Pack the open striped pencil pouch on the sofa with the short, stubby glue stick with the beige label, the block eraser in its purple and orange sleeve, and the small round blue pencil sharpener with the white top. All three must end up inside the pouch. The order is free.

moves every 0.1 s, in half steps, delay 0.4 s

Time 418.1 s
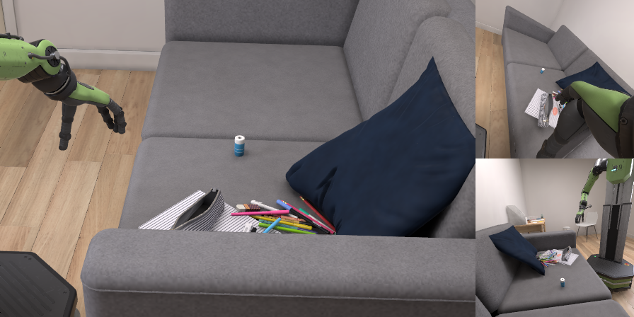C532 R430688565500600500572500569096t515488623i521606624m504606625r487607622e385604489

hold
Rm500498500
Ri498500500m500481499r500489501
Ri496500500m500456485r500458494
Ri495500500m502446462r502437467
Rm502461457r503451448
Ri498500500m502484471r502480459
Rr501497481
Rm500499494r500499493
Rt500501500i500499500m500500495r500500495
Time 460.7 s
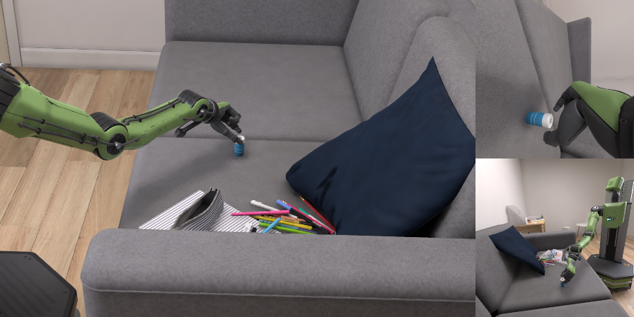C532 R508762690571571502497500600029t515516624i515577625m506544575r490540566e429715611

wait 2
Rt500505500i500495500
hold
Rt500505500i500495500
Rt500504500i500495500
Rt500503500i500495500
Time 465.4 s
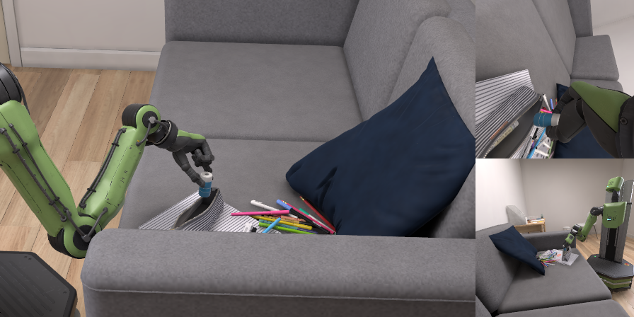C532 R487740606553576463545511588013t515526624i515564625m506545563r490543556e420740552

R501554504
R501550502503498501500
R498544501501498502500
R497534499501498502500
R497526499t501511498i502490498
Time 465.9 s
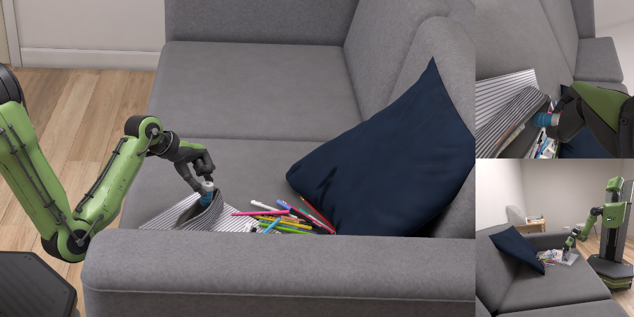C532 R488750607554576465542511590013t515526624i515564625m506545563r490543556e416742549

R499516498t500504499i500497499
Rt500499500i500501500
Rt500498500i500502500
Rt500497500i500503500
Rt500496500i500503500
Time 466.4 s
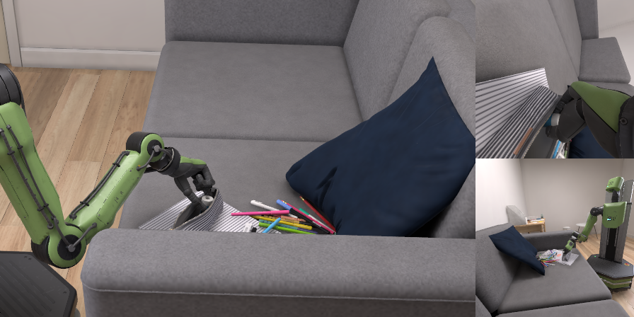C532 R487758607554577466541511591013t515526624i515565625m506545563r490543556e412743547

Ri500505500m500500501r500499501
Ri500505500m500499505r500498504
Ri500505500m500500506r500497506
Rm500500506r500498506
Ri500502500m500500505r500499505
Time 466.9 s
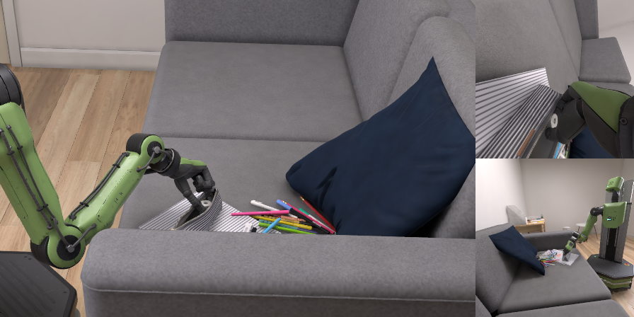C532 R487758607554577466541511591020t515522624i515569625m506545563r490543556e412743547

Rm500499505r500500504
hold
hold
R499480503
R499458503499502498500i500499500
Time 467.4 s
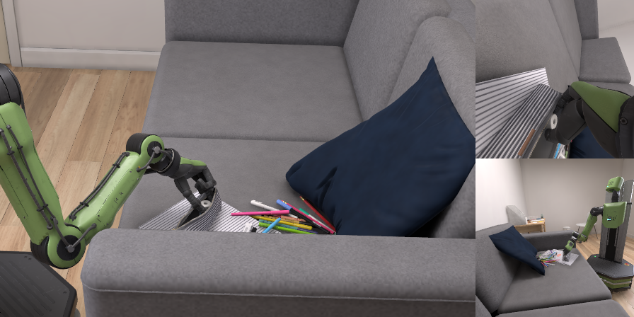C532 R487758607554577466541511591023t515521624i515574625m506544572r490540565e412743547

R501438502499502496500
R499426498497502497500i500498500
R491414497497504497500
R479410492t500495500i500504500
R468418487497502499500t500487500i500513500
R466428486497502499500t500481500i500519500
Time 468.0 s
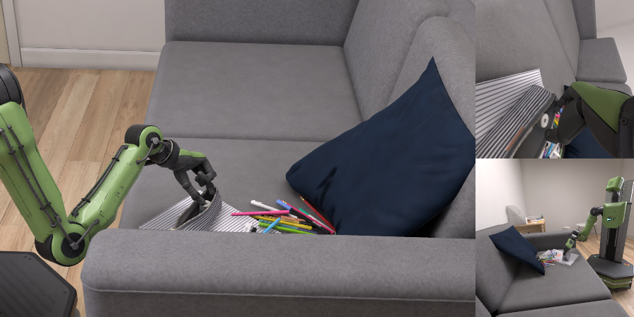C532 R487749607555576465542511590023t515521624i515574625m506543574r490540566e417742550

R470442485t500485500i500515500
R477456487
R486476490498502501500
hold
R500500500500500500500
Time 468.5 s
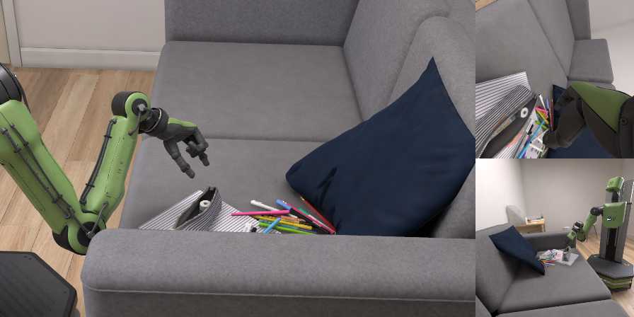C532 R481728604555575463544511589046t515506624i515589626m506543574r490540566e424739556

hold
hold
hold
hold
hold
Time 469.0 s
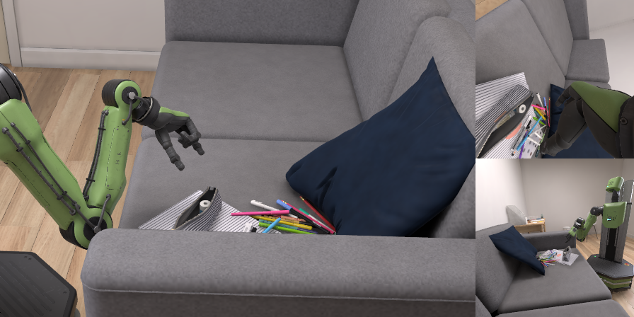C532 R478724603555574462545512589053t515500624i515593626m506543574r490540566e425738557

hold
hold
hold
hold
hold
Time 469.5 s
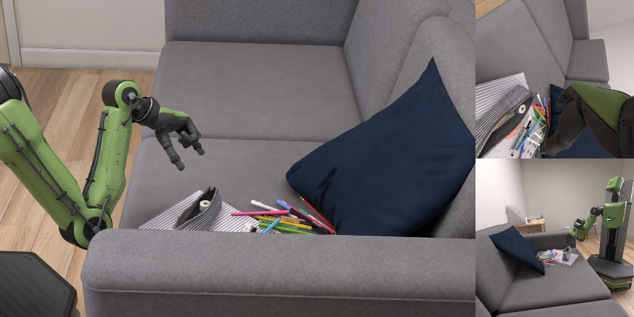C532 R478724603555574462545512589053t515500624i515593626m506543574r490540566e425738557

hold
hold
hold
hold
hold
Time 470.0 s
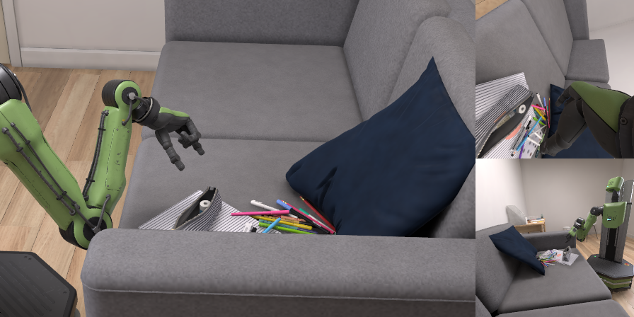C532 R478724603555574462545512589053t515500624i515593626m506543574r490540566e425738557

done
